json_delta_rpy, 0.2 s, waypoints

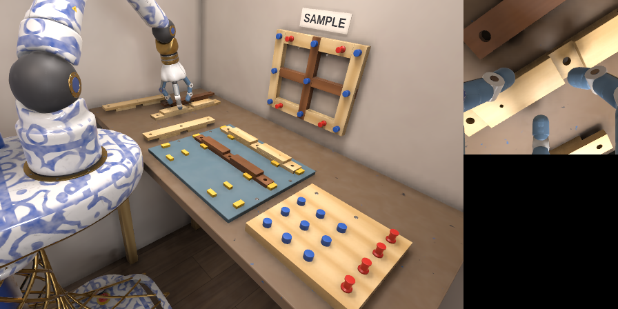R 500 266 895, 19 0 -98, 52 -85 10, 57, tips 0 -36 147, 32 18 147, -32 18 147. Base. Camera -25 -615 1276, 58 63 -51, 76 -65 6

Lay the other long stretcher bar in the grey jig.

{"arm": {"position": {"x": 3.8, "y": 1.8, "z": -12.2}, "thumb": {"thumb_x": 0.0, "thumb_y": 0.1, "thumb_z": 0.0}, "index": {"index_x": 0.0, "index_y": -0.1, "index_z": -0.1}, "middle": {"middle_x": 0.3, "middle_y": -0.2, "middle_z": -0.1}}, "base": {"forward": 0.1, "left": 0.0, "turn_left": 0.0}}
